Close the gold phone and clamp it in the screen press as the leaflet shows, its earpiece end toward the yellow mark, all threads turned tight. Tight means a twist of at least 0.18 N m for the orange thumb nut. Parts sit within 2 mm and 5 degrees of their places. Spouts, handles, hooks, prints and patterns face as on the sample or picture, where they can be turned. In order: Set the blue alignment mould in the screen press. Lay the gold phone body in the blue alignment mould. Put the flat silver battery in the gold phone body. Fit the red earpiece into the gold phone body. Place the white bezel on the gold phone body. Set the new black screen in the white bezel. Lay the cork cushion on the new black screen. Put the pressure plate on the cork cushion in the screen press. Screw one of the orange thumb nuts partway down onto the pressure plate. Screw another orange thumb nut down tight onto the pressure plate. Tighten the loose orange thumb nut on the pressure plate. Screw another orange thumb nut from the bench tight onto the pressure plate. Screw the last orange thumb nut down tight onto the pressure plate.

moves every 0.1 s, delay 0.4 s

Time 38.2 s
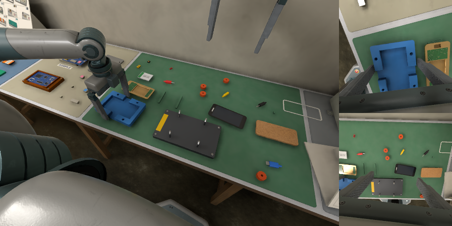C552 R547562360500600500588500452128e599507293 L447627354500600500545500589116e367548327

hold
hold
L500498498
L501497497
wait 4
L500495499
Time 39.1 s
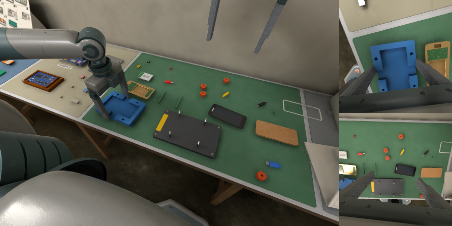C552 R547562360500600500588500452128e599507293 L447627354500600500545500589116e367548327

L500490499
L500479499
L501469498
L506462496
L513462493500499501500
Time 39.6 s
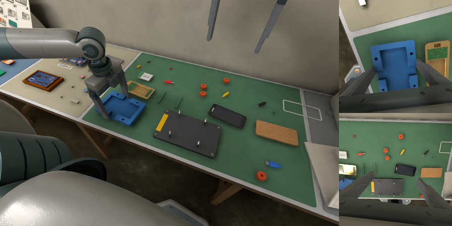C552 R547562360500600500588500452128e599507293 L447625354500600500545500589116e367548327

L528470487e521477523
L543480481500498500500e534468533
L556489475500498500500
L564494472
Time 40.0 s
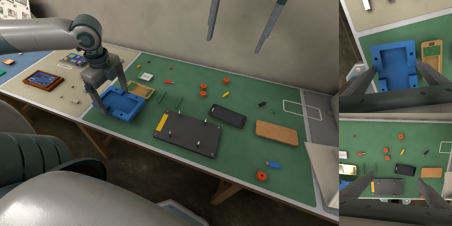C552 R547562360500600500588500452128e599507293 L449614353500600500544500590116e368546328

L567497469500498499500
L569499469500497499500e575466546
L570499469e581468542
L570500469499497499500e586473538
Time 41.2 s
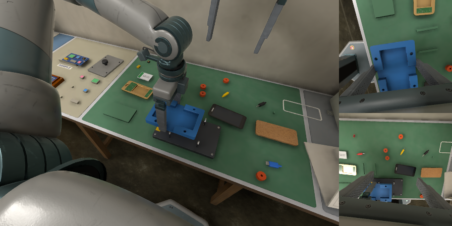C552 R546562360500600500588500452128e598507293 L506611329499600500537500593116e433518362

hold
hold
L500500499
L500501500
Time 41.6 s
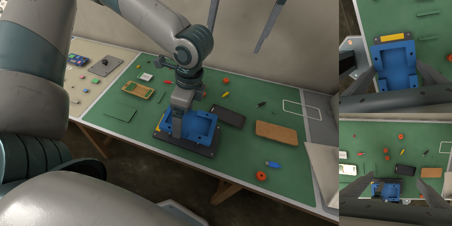C552 R546562360500600500588500452128e598507293 L513613326500600500537500593116e442518363

L500504500
L500506500
L500507500
L500508500
L500508499
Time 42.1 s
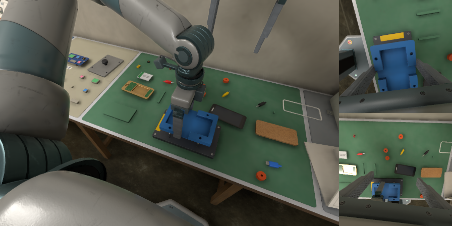C552 R546562360500600500588500452128e598507293 L513613326500600500537500593116e443518363

L500509499
L500509498
L500509499
L500507498
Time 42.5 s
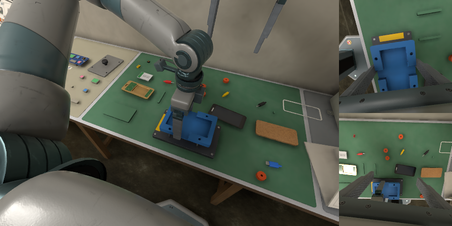C552 R546562360500600500588500452128e598507293 L513616327500600500537500593116e443520364

L500505499
hold
hold
hold
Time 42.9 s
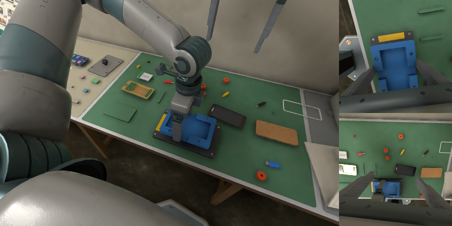C552 R546562360500600500588500452128e598507293 L513619327500600500537500593116e444522364

hold
L501503498
L501507498
L500511498
L500512499
L500509499
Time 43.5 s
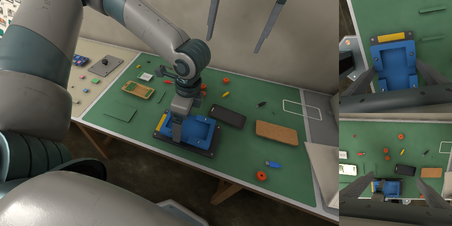C552 R546562360500600500588500452128e598507293 L513620327500600501537500593116e444523365

L500506499
L500503499
hold
L500500499500499500500
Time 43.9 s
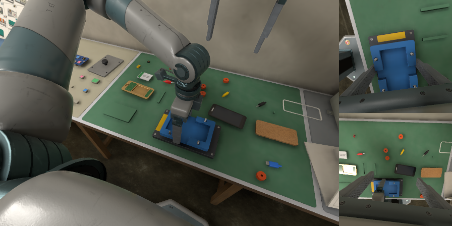C552 R546562360500600500588500452128e598507293 L513624327500600500537500593116e445526365

hold
hold
L501499499500500500500
hold
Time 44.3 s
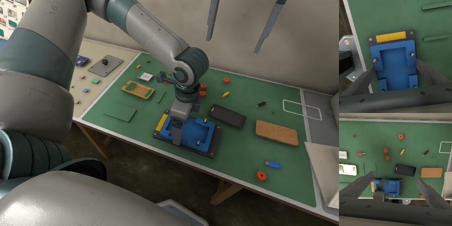C552 R546562360500600500588500452128e598507293 L513625327500600500537500593116e445527366

hold
hold
L500500499500500500510
L500500499500500500509
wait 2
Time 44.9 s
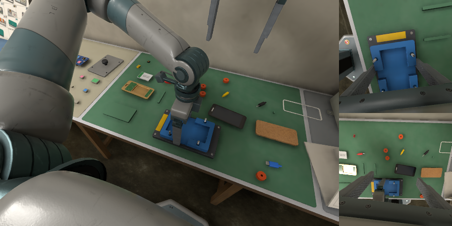C552 R546562360500600500588500452128e598507293 L513625327500600500536500593116e445527366

L500497499
L500495499
L500487499e499490497
L500478498
L498469501
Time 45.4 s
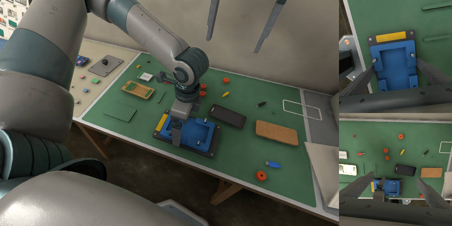C552 R546562360500600500588500452128e598507293 L513625327500600500536500593125e445527366

L493465507
L483469518500501500500
L472478531
L461488541500502500461e436506489
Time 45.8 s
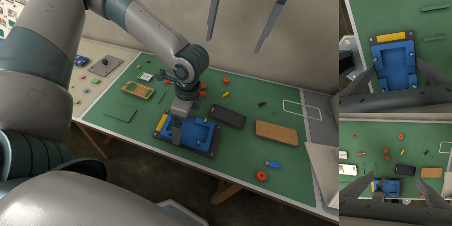C552 R546562360500600500588500452128e598507293 L513620327500600500536500593125e443523364

L455495548500502500500e432511486
L451498551501503501500
L451498553501503501500
L450499554501503501500
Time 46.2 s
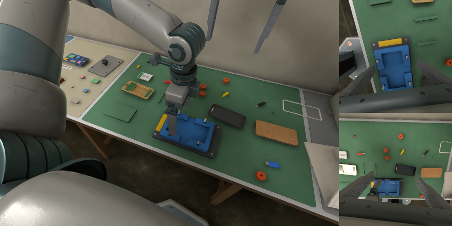C552 R546562360500600500588500452128e598507293 L505612335501600500537500593121e428521362

L450499554
L449499554501502501500e453517479
L449499554501503501500e458514479
L453501551
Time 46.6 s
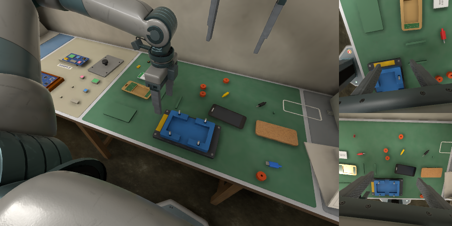C552 R546563360500600500588500452128e598507293 L492611350500600500540500592086e407526356

L458505545501502500500
L468513534
L480521521501501501500
L490523511501501501500
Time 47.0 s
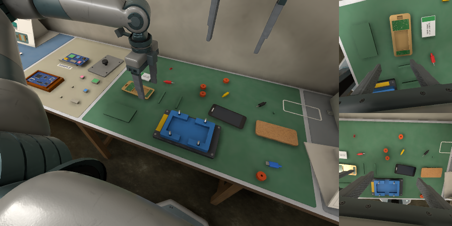C552 R547563360500600500588500452128e599507293 L474612369500600500543500590086e392531348

L496521504
L499514501
L500507499
hold
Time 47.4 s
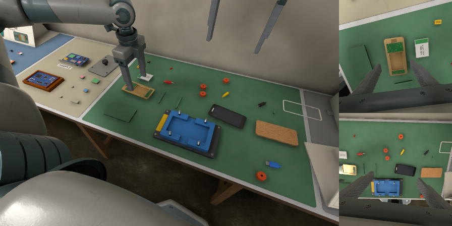C552 R547563360500600500588500452128e599507293 L465617378500600500544500590086e388536346

hold
hold
L501501499
L501503499
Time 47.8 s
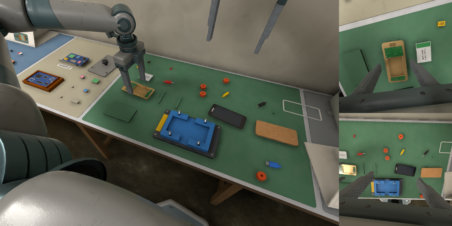C552 R547563360500600500588500452128e599507293 L465621379500600500544500590086e388537346

L501507499
L501510499
L501512499e504500503
L501512499e504500503
L501510499
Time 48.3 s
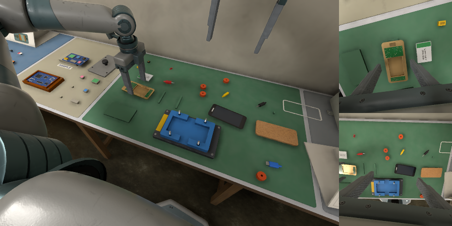C552 R547563360500600500588500452128e599507293 L465622379500600500544500590086e388538347

L500507498
hold
hold
hold
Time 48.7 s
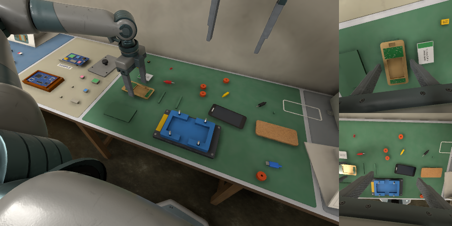C552 R547562360500600500588500452128e599507293 L465626379500600500544500590086e389538347

L500499499500500500477
hold
hold
hold
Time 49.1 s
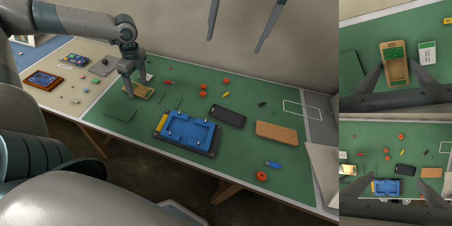C552 R547562360500600500588500452128e599507293 L465627379500600500544500590086e389538347

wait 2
L501496499
L501492499
L501481499
L501472498
L502463496
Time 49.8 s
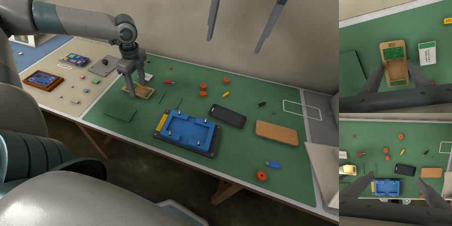C552 R547562360500600500588500452128e599507293 L465627379500600500544500590068e389538347

L506461492
L515467482500499500500
L526476472e514484507
L536486461500498500500
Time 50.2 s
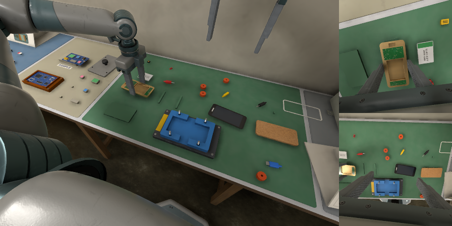C552 R547562360500600500588500452128e599507293 L466620379500600500544500590068e388536347

L544492455500498500500
L547497450499498500500
L548499448499498500500e545484521
L548499447499498500500e550483521
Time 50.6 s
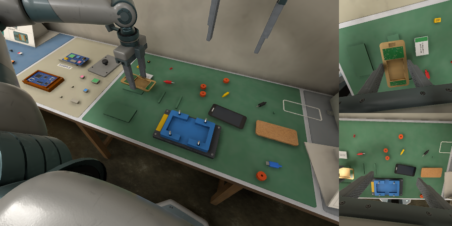C552 R547562360500600500588500452128e599507293 L471612373500600501544499590068e392532348

L549499447499497500500e555483521
L549499447e560484520
L549499448500498499500e564484517
L549499448500498499500e567486515
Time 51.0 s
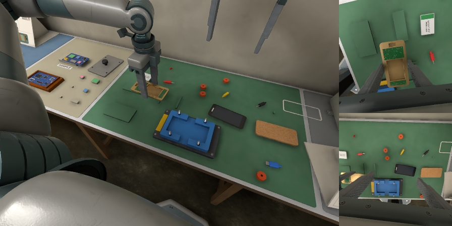C552 R547562360500600500588500452128e598507293 L487611356500600501541500591068e405526355

L548500448500498499500e569486512
L544503452499498499500e568490508
L538507458499498500500e561497507
L527514470e546506506
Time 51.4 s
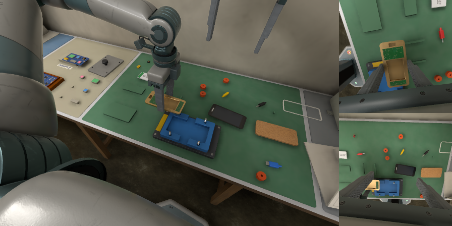C552 R546562360500600500588500452128e598507293 L503611340500600501539499592068e425520361

L516520481e532511505
L508519491e516513505
L503515496500500499500e508511503
L501509498
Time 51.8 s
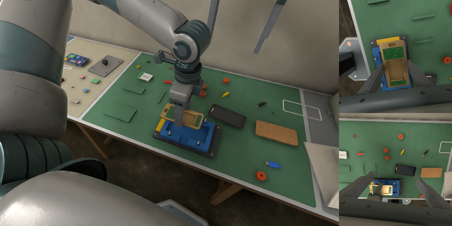C552 R546563360500600500588500452128e598507293 L515613328500600500537500593068e445518363

hold
hold
hold
hold
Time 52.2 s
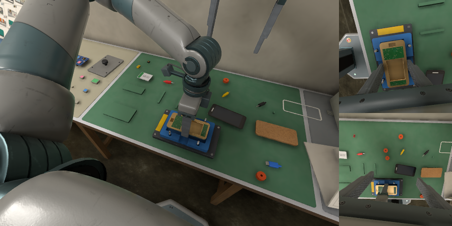C552 R546563360500600500588500452128e598507293 L518619325500600500536500593068e450521364

L500500499
L501501499
L501503499
L501505499
L500506499
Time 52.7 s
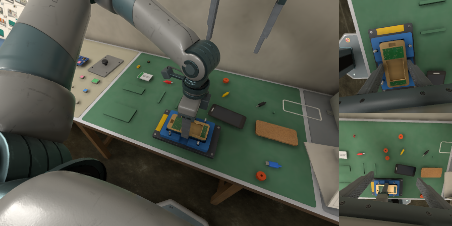C552 R546562360500600500588500452128e598507293 L518620325500600500536500593068e450522365

L500506499
L500506499
L500505498
L500505499
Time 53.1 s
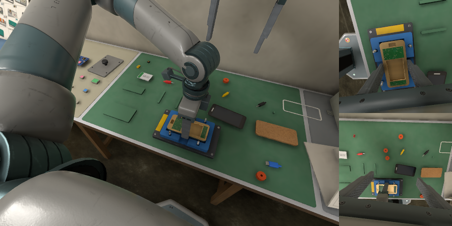C552 R546562360500600500588500452128e598507293 L518621325500600500536500593068e450523365

L500505499
L499505499
hold
L500502498
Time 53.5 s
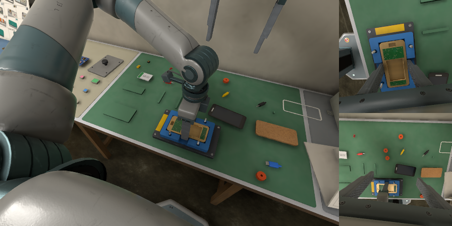C552 R546562360500600500588500452128e598507293 L518624325500600500536500593068e451524365

hold
hold
L500501499500500500510
L500500499500500500508
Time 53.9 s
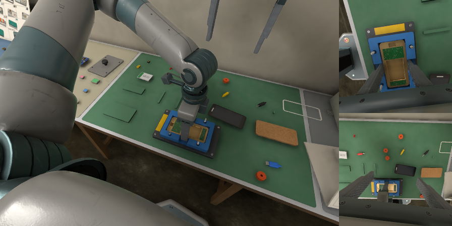C552 R546562360500600500588500452128e598507293 L518625325500600500536500593068e451526366

hold
hold
hold
L500498499
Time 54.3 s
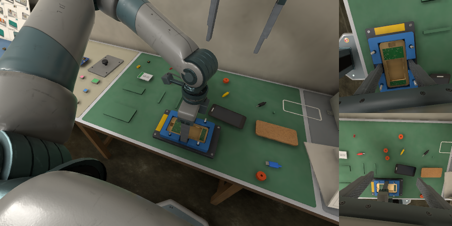C552 R546562360500600500588500452128e598507293 L518625325500600500536500593076e451526366

L500494498
L500484498
L500473499
L496467505
L491466514
L482474529e459489494
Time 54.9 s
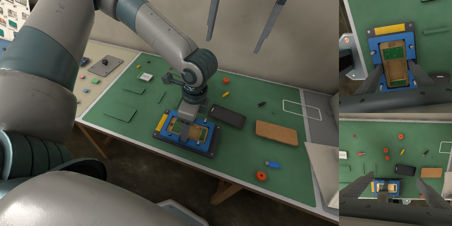C552 R546562360500600500588500452128e598507293 L518623325500600500536500593076e450525365

L474483542500501500483e447498494
L467492553e441506493
L463497558
L461499560501501500500
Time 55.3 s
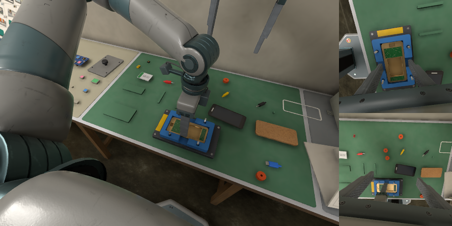C552 R546562360500600500588500452128e598507293 L515614329500600500536500593076e443519364

L461499561501502500500
L461499561
L460499561501502501500e459512488
L461499561
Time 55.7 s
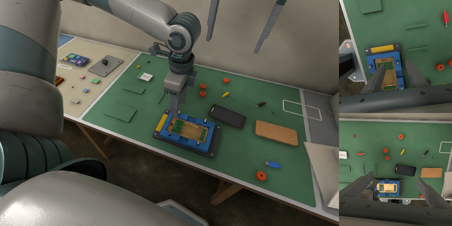C552 R546563360500600500588500452128e598507293 L504612346500600499538501593059e423522361

L461498561
L461498562501501501500
L461499562
L461499562501502500500e486509495
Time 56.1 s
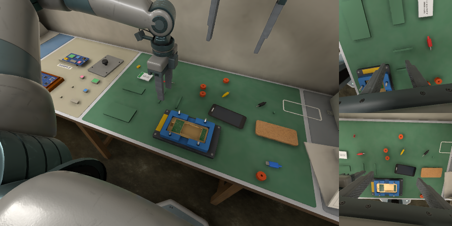C552 R546562360500600500588500452128e598507293 L493612364501600499539500592059e409527356

L462500560e491507497
L466504553
L472509544501501501500
L481518529
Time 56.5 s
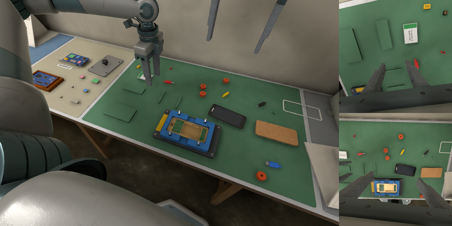C552 R547562360500600500588500452128e599507293 L479612386500600499541501591059e401530354

L490523517
L496523507
L499517502
L500510499
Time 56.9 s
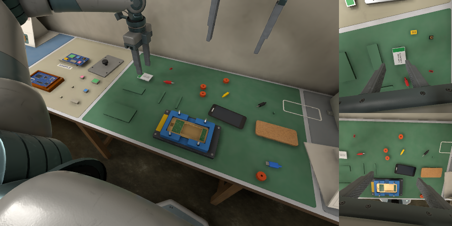C552 R547563360500600500588500452128e599507293 L469614401501600499542501591059e400533354

L500504499501500500500
hold
hold
hold
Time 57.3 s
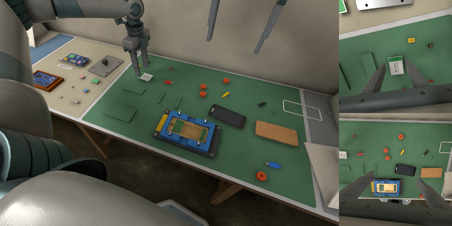C552 R547563359500600500588500452128e599507293 L468621404500600499542501591059e400536354

L501501499
L501504499
L501509499
L501513499e505503503
L501512498
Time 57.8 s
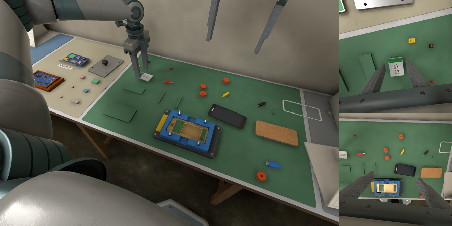C552 R547563359500600500588500452128e599507293 L468622404500600500542500591059e400536354

L501509499
hold
hold
hold
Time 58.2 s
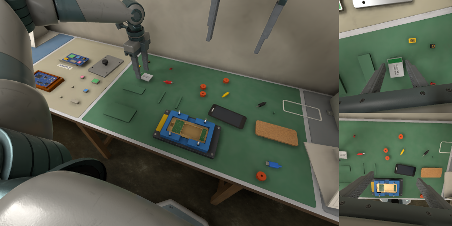C552 R547563359500600500588500452128e599507293 L468625404500600500542500591059e401537355

hold
L500499498500500500483
hold
hold
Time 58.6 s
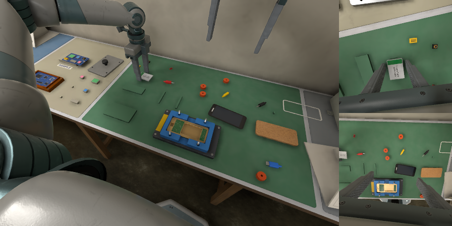C552 R547562359500600500588500452128e599507293 L468627404500600500542500591059e401538355

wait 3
L500495499
L500490499
L501479499
L501469498
L504462494
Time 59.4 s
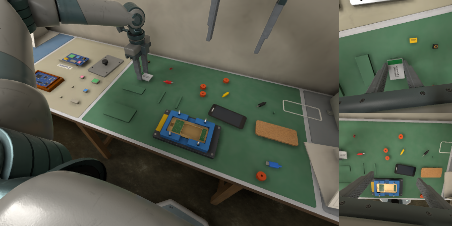C552 R547563359500600500588500452128e599507293 L468627404500600500542500591045e401538355

L507462487
L516469474e502485498
L524479460500499500500e503487499
L532489447e507488501
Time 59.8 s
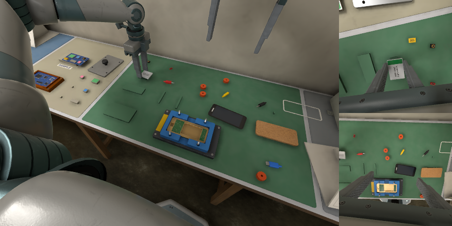C552 R547563359500600500588500452128e599507293 L468621404500600500542500591045e400535354

L536495440500499500500e511492504
L539498437500499500500e515491506
L539498436e520491508
L540499435499498500500e526489510
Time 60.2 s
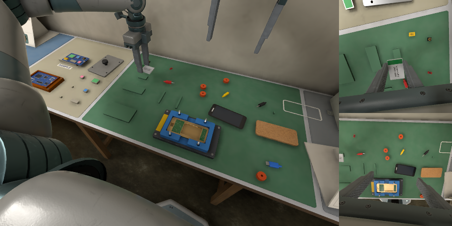C552 R547562359500600500588500452128e599507293 L475611393500600500541500591045e400531353

L540499435e531490512
L540499435499498500500e537489513
L540499435e541488513
L540499435499498499500e547486512
